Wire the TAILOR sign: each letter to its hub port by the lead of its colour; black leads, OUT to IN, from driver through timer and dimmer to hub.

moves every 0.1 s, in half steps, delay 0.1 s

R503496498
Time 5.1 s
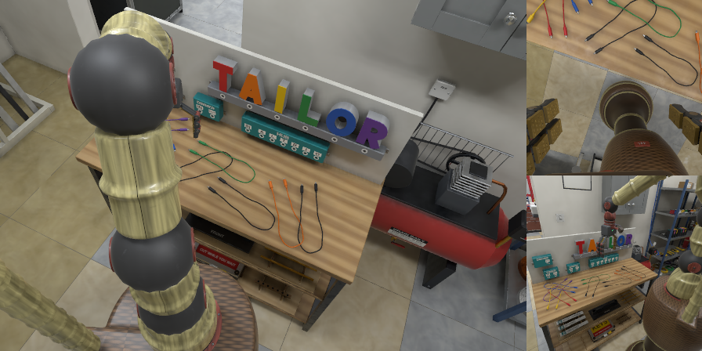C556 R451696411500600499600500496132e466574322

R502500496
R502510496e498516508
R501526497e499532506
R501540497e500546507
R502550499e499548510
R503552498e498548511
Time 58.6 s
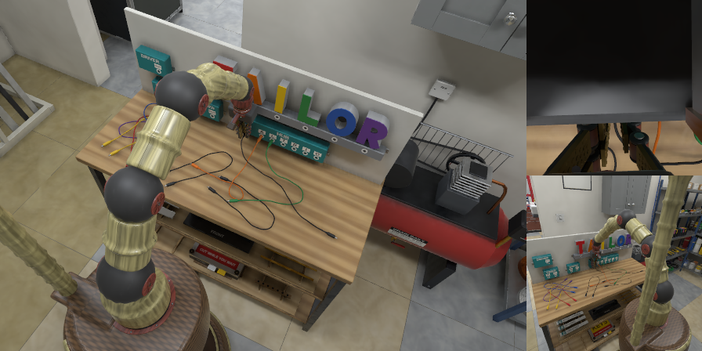C556 R503774483508598518591500460011e466643392

R501490496
R501488496507500497500
hold
hold
R499498494
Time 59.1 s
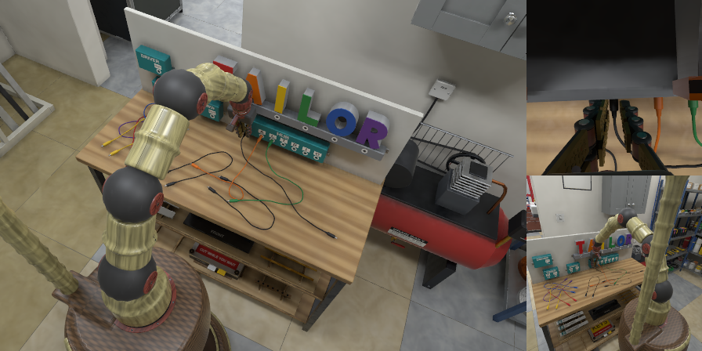C556 R503773484510597523591501459018e465641389

R501496496500500500524
R504478488
R510458472500502500500
R533448450500514500500
R556452431500528500500
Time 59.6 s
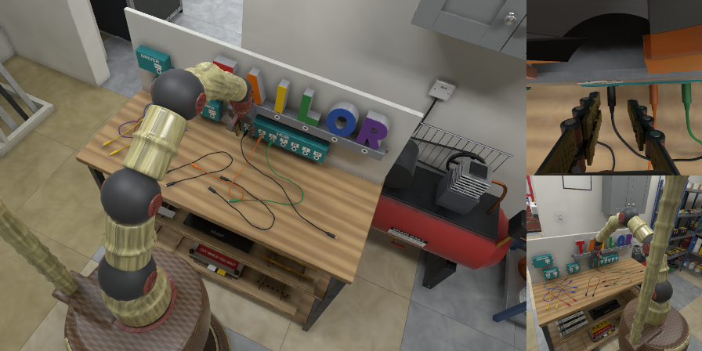C556 R503769481510597523591500459041e465638386

R573464424499542502500
R580474424496554502500
R585480425496562502500
R586482423496564502500
R585482421498562503500
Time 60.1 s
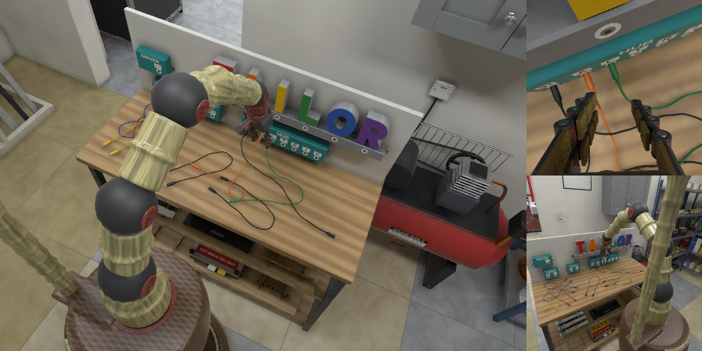C556 R521761464517597517570501428046e468632376

R585480421498562503500
R586480423499562502500
R585480425497562500500
R583480424496562502500
R583480424498562503500
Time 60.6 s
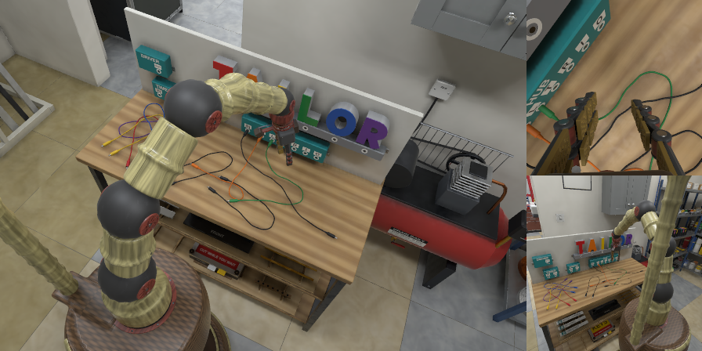C556 R544756442520598504517501402046e477630369

R586480423499562502500
R584482422499562502500
R583480424500562503500
R580482424502562501500
R578488428500560500500
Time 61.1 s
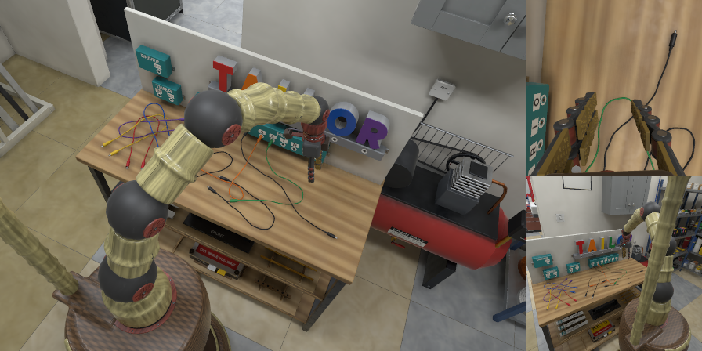C556 R563753425517598495469500405046e485632365

R569498433500554500500
R551514452500538500500
R531524470500524500500
R511520488
hold
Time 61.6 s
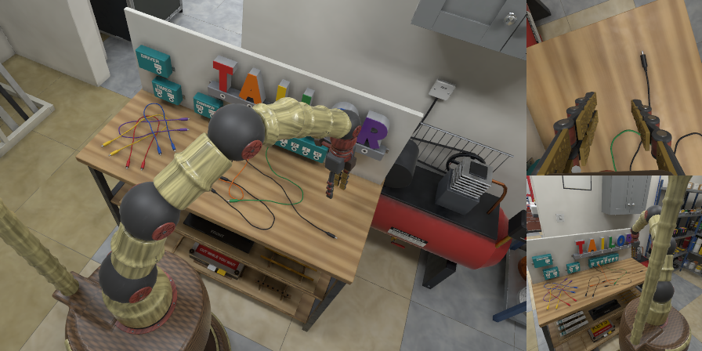C556 R579755411512599489434500425046e496636363

R496496499
hold
hold
hold
hold
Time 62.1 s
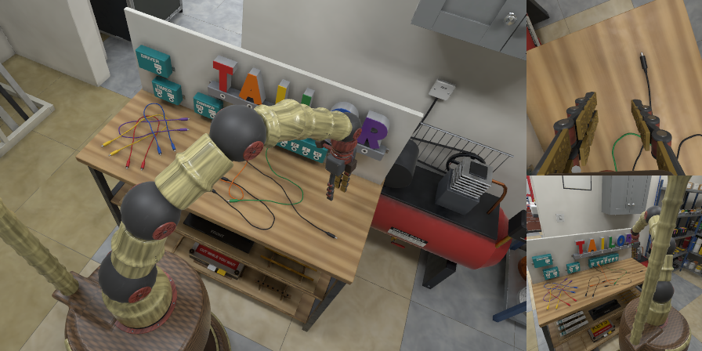C556 R579756411512599489433500426046e496637363

R493496500
hold
hold
hold
hold
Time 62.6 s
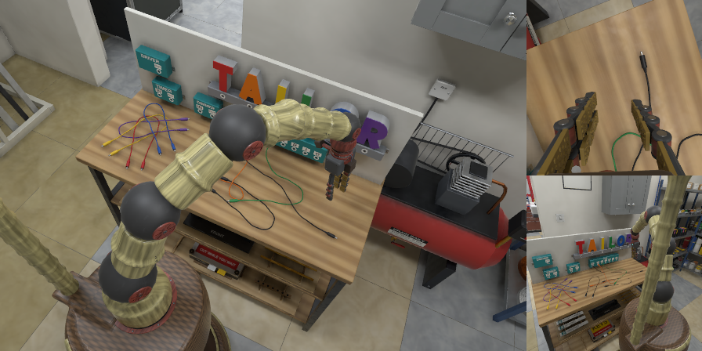C556 R579756411512599489433500426046e496637363

R495510482500496500500
R495528462502492501500
R495548438502488501500
R496558426503484502500
R494564425502482504500
R492562431500484503500
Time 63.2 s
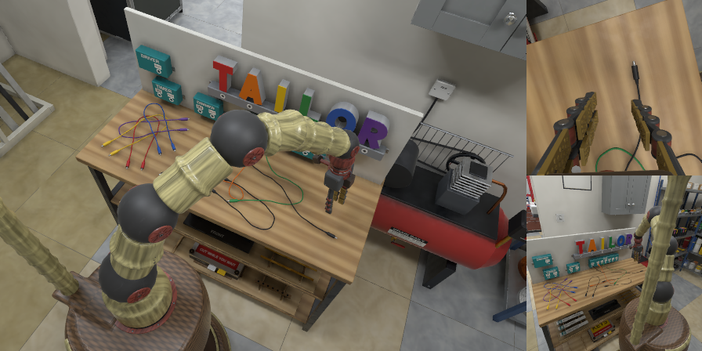C556 R579765401512599491439500421046e497637359

R494554449500488500500
R496544468500492500500
R498524486
R496506495
hold
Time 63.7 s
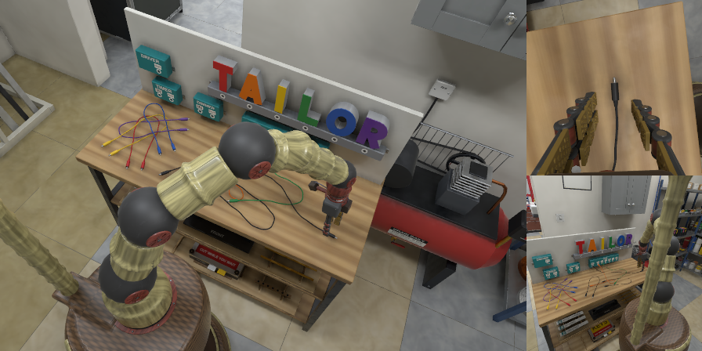C556 R578778389511599493447500415046e501640355

R497494498
hold
hold
R498514499500500500476
R497532498500498500500
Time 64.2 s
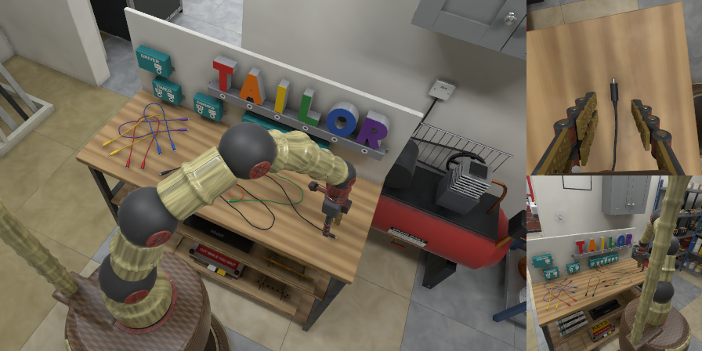C556 R578778389511599493447500415046e501640355

R495542497
R498536499
R498524499
R497512498
R495504497
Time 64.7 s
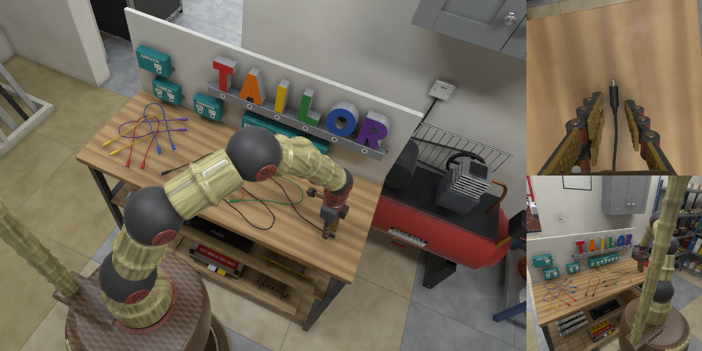C556 R578786389511599493448500415024e504644357

R495504497500498500500
hold
R495504497499500502478
hold
hold
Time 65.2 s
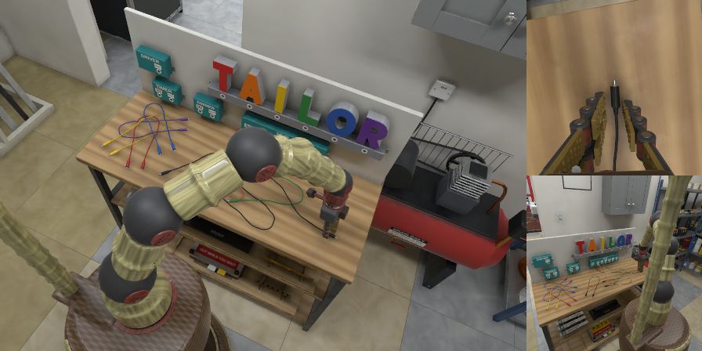C556 R578787389511599494448501415022e504644357

R495502497498500499500
hold
hold
R493502495
hold
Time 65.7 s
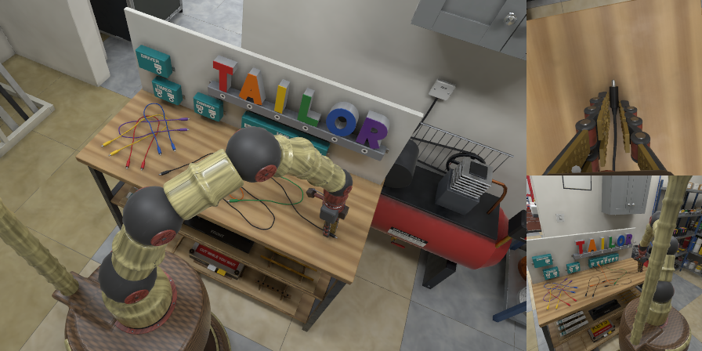C556 R578787389512599494448501415012e504644357

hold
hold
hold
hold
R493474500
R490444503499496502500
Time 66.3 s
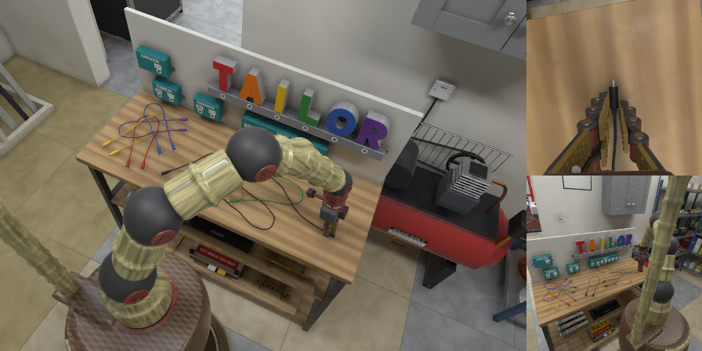C556 R578787389511599494448501415011e504644356

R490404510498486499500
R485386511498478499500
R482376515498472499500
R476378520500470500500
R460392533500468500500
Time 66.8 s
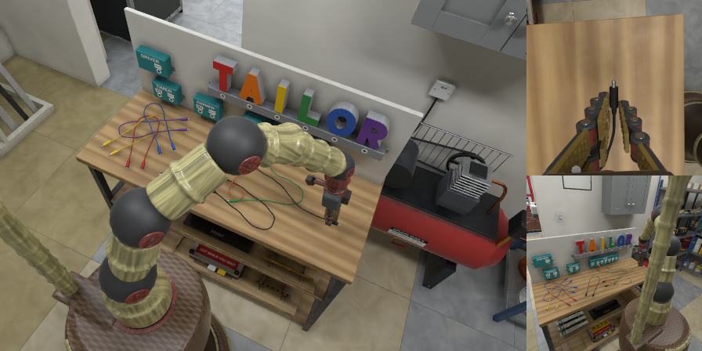C556 R575766391513599495460500408012e494633353

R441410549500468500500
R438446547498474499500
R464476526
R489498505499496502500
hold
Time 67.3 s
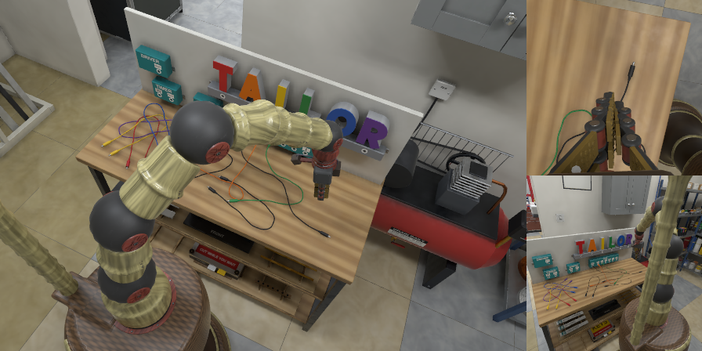C556 R564748401515599497482500402000e481624351

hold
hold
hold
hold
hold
